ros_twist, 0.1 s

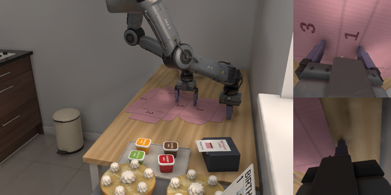R 460 -42 15, 3 -2 -100, 89 -45 3, 0. L 273 144 19, 0 0 -100, -89 46 0, 94. Base. Camera 71 -1261 648, -1 92 -39, 100 0 -2

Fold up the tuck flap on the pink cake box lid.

right_twist: {linear: {x: -0.001, y: 0.002, z: -0.013}, angular: {x: 0.00, y: 0.00, z: 0.00}}
right_gripper: {position: 0.000}
left_twist: {linear: {x: -0.002, y: 0.001, z: -0.015}, angular: {x: 0.00, y: 0.00, z: 0.00}}
left_gripper: {position: 0.094}
cmd_vel: {linear: {x: 0.000, y: 0.000}, angular: {z: 0.00}}
